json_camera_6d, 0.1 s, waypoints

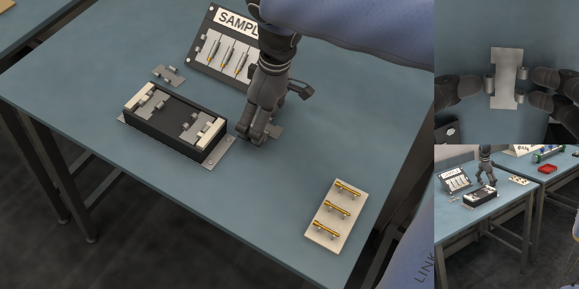R 102 -44 984, -2 59 81, -53 68 -51, 53, tips 0 -39 163, 15 37 164, -15 37 164. Camera 776, 1 -59 -81
{"arm": {"position": [0.102, -0.044, 0.984], "rotation": [0.847, 0.439, -0.299, -0.531, 0.676, -0.510], "gripper": 0.053, "thumb": [0.000, -0.039, 0.163], "index": [0.015, 0.037, 0.164], "middle": [-0.015, 0.037, 0.164]}}

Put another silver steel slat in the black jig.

{"arm": {"position": [0.102, -0.044, 0.984], "rotation": [0.842, 0.447, -0.301, -0.538, 0.676, -0.503], "gripper": 0.049, "thumb": [0.000, -0.036, 0.160], "index": [0.015, 0.032, 0.161], "middle": [-0.015, 0.032, 0.161]}}
